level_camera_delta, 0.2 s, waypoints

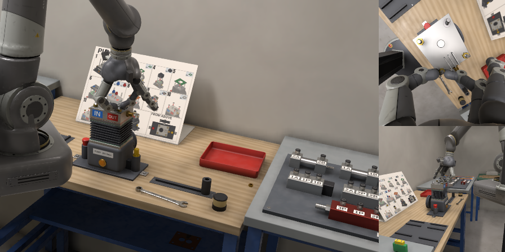R -159 596 1503, -1 99 16, 83 -8 55, 10, tips 0 -18 157, 30 107 170, 0 15 159, -30 106 171. Base. Camera 1596, 4 39 92, 100 -9 0

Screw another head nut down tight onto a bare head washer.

R500500501501452492501t500500500i500514490m500501501r500512491 B500500500
